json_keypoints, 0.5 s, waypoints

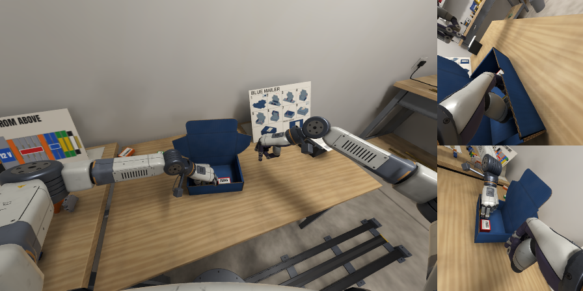R 516 -175 155, -6 19 -98, 42 89 14, 0, tips 21 44 80, 18 47 124, 6 43 74, -10 40 66, -22 39 60. L 477 56 19, 16 1 -99, -9 100 0, 31, tips 16 -22 124, 24 -68 125, 6 -68 125, -10 -42 56, -22 -42 51. Base. Head 0 45. Camera 131 0 616, 71 0 -71, 0 -100 0
{"right": {"points": [523.7, -197.5, 273.1, 512.3, -184.2, 154.0, 520.7, -166.3, 156.8], "thumb": [20.8, 43.9, 80.3], "index": [17.7, 47.4, 124.4], "middle": [6.0, 43.2, 74.4], "ring": [-10.1, 40.0, 66.5], "little": [-22.3, 38.6, 60.0]}, "left": {"points": [458.0, 54.7, 137.4, 474.7, 81.4, 18.9, 479.3, 31.0, 19.0], "thumb": [15.7, -22.3, 124.5], "index": [23.6, -68.2, 124.9], "middle": [6.3, -67.8, 125.2], "ring": [-10.0, -42.0, 56.2], "little": [-21.8, -41.7, 50.7]}, "base": [0.0, 0.0, 0.000], "head": [-0.001, 0.786]}

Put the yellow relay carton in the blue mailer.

{"right": {"points": [523.8, -197.5, 273.0, 512.4, -184.2, 153.9, 520.9, -166.3, 156.8], "thumb": [20.8, 44.0, 80.1], "index": [17.5, 47.6, 124.4], "middle": [6.0, 43.2, 74.3], "ring": [-10.0, 40.0, 66.4], "little": [-21.9, 38.6, 60.5]}, "left": {"points": [458.1, 54.7, 136.7, 473.9, 90.1, 18.3, 480.2, 22.8, 18.3], "thumb": [15.4, -10.3, 124.5], "index": [23.6, -81.1, 125.2], "middle": [6.5, -80.5, 125.3], "ring": [-9.9, -41.6, 57.8], "little": [-21.6, -41.2, 52.6]}}
